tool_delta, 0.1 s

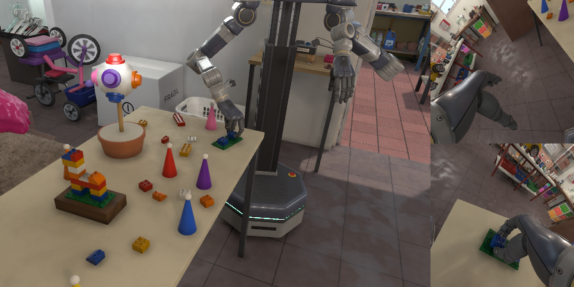R 107 638 1235, 0 100 -1, 76 -1 -65, 26, tips 16 25 125, 24 66 125, 7 66 125, -10 42 56, -22 42 51. L 481 447 1230, 0 100 1, 5 -1 100, 96, tips 15 12 123, 21 -106 124, 4 -106 125, -13 -107 122, -28 -104 102. Base. Camera 1422, 3 49 87, 100 -5 0

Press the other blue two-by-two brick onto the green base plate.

R500500503500500500485t502522494i499488497m499491497r499500500l500500500 L500500500 B500500500
